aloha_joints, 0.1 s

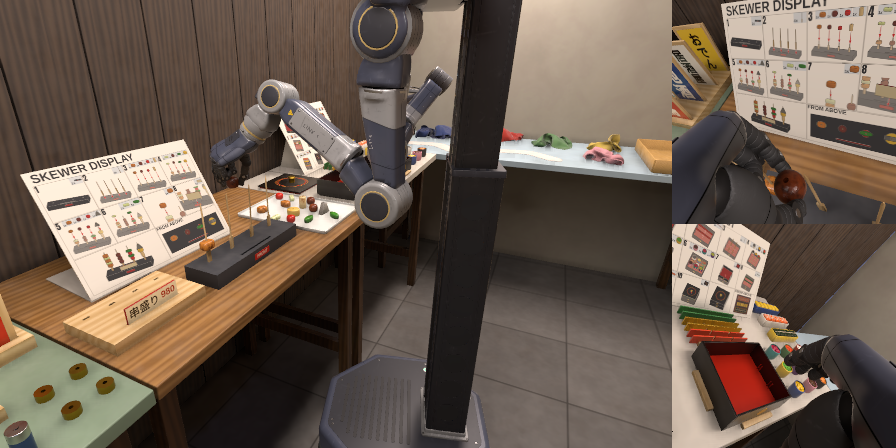R joints 98 3 26 120 45 -87 -47, 41 -560 253, 15 -31 -94, 40 -85 34, 96, tips 15 -12 123, 21 106 124, 4 106 125, -13 107 122, -28 104 102. L joints -14 3 -6 120 -13 -84 45, 436 100 218, 12 -29 -95, -92 -38 0, 13, tips 15 -27 124, 15 -65 125, 7 -44 63, -11 -43 56, -22 -42 51. Torso joints 690. Base. Camera 40 967 497, 16 -91 -39, -99 -17 -1
[-0.237, 0.046, -0.112, 2.102, -0.222, -1.469, 0.794, 0.13, 0.015, -0.027, 0.124, 0.015, -0.065, 0.125, 0.007, -0.044, 0.063, -0.011, -0.043, 0.056, -0.022, -0.042, 0.051, 1.718, 0.046, 0.449, 2.102, 0.791, -1.511, -0.814, 1.00, 0.015, -0.012, 0.123, 0.021, 0.106, 0.124, 0.004, 0.106, 0.125, -0.013, 0.107, 0.122, -0.028, 0.104, 0.102, 0.690, 0.000, 0.000, 0.000]

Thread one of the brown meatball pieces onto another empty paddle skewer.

[-0.229, 0.075, -0.102, 2.084, -0.262, -1.496, 0.848, 0.00, 0.016, -0.037, 0.122, 0.017, -0.056, 0.123, 0.007, -0.045, 0.063, -0.011, -0.043, 0.055, -0.022, -0.042, 0.051, 1.718, 0.046, 0.449, 2.102, 0.791, -1.511, -0.814, 1.00, 0.015, -0.012, 0.123, 0.021, 0.106, 0.124, 0.004, 0.106, 0.125, -0.013, 0.107, 0.122, -0.028, 0.104, 0.102, 0.690, 0.000, 0.000, 0.000]
